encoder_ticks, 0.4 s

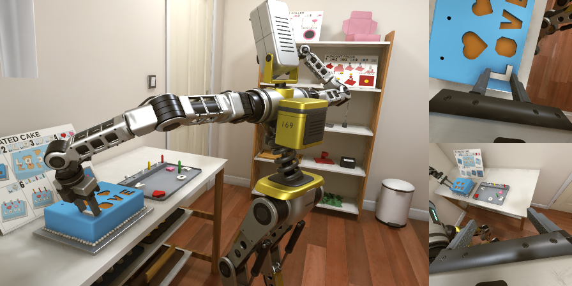R joints 96 93 -45 117 -43 85 -13, 303 -279 486, 40 67 -62, 83 -55 -5, 110. L joints 63 99 -100 49 -41 79 -126, 193 679 103, 17 -35 -92, -89 -45 0, 43. Torso joints 421. Base. Camera -621 931 527, 71 -65 -26, -67 -74 4
3142,3108,1536,3378,1560,3020,1900,110,2769,3174,906,2608,1581,2944,619,43,421,0,0,2048

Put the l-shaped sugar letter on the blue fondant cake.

3142,3108,1536,3378,1560,3020,1900,110,2769,3174,906,2609,1581,2944,618,59,421,0,0,2048
